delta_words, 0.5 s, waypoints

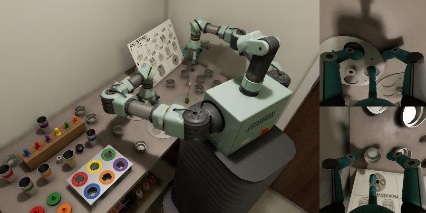R 250 890 1310, 0 100 0, -84 0 -54, 74, tips 0 -45 146, 39 23 147, -39 22 147. L -30 966 939, 1 100 0, 90 0 43, 48, tips 0 32 132, 28 -16 133, -27 -16 132. Base. Camera 969, 3 72 70, 100 -4 0

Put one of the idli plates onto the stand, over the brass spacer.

R tipaway 0 open 1t500500500i500500500m500501500 L down 4 tipleft 1 close 5t500496500i496502499m504503500 B500500500
